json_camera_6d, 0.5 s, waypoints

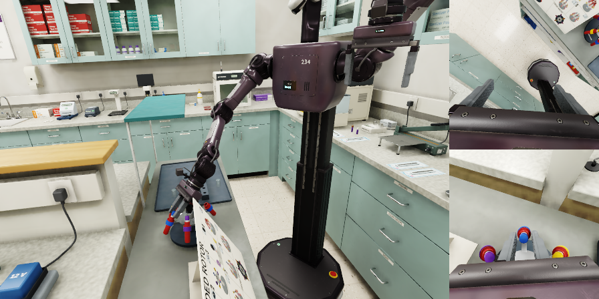R -194 244 945, -57 82 -8, -57 -32 76, 27. L 357 -163 580, 5 93 37, -72 -22 66, 110. Base. Camera 684, -5 -93 -36
{"right": {"position": [-0.194, 0.244, 0.945], "rotation": [-0.596, -0.477, -0.645, -0.569, -0.316, 0.759], "gripper": 0.027}, "left": {"position": [0.357, -0.163, 0.580], "rotation": [-0.695, 0.295, -0.655, -0.717, -0.221, 0.661], "gripper": 0.110}, "base": [0.000, 0.000, 0.000]}

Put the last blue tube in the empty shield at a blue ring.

{"right": {"position": [-0.176, 0.197, 0.980], "rotation": [-0.601, -0.475, -0.642, -0.565, -0.315, 0.763], "gripper": 0.027}, "left": {"position": [0.357, -0.163, 0.580], "rotation": [-0.696, 0.294, -0.655, -0.717, -0.222, 0.661], "gripper": 0.110}, "base": [0.000, 0.000, 0.000]}
